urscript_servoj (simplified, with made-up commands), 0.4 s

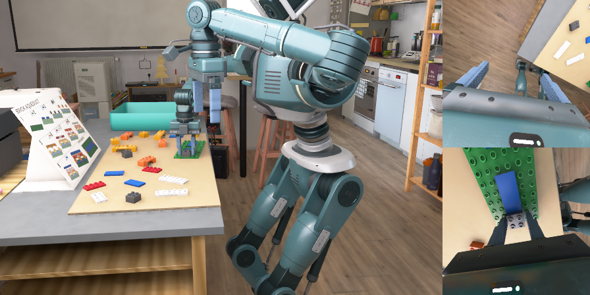R joints 66 78 -92 131 -111 74 -10, 305 -302 32, 0 0 -100, -91 42 0, 41. L joints 114 60 -90 110 -72 104 -128, 402 272 303, 1 -1 -100, 0 -100 1, 110. Torso joints 386. Base. Camera 671 1127 487, -32 -90 -29, -94 34 -2
right: servoj([1.1531, 1.3673, -1.5977, 2.2839, -1.9309, 1.2980, -0.1692])
right: rq_move(161)
left: servoj([1.9819, 1.0539, -1.5776, 1.9155, -1.2546, 1.8184, -2.2389])
left: rq_move(0)
set_torso([0.386])
set_base([0.000, 0.000, 0.0000])

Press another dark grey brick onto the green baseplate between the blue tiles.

right: servoj([1.1702, 1.3776, -1.5816, 2.2987, -1.9055, 1.3207, -0.1726])
right: rq_move(152)
left: servoj([1.9815, 1.0548, -1.5778, 1.9166, -1.2549, 1.8179, -2.2388])
set_base([0.000, 0.000, -0.0001])
